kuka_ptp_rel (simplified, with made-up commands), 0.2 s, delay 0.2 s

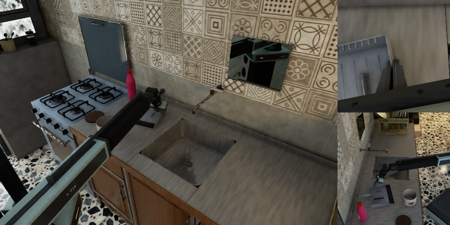R joints -60 367 -1 -61 1, 556 877 907, 26 41 -87, 86 -50 1, 3. Torso joints 631. Camera 486 -444 1816, 7 82 -57, 99 -11 -4

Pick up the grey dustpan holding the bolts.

PTP_REL {A1 0.22, A2 0.7, A3 1.06, A4 -0.23, A5 -0.29}
GRIP(0.0)
SET_torso({t1 20.4})
